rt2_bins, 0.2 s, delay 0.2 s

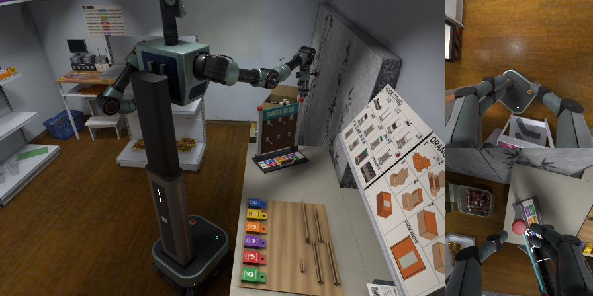R 665 -388 1209, 0 0 -100, -71 -70 0, 36, tips 0 -27 146, 12 26 147, -12 26 147. L 53 293 972, -34 14 -93, 82 52 -22, 39, tips 0 29 146, 12 -28 146, -12 -28 147. Base. Camera -857 -1015 1878, 65 53 -55, 62 -79 -3

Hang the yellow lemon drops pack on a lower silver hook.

0 128 128 128 128 128 128 181 128 128 128 128 128 128 128 128 128 128 128 128 128 128 128 175 128 128 128 128 128 128 128 128 128 128 128 128
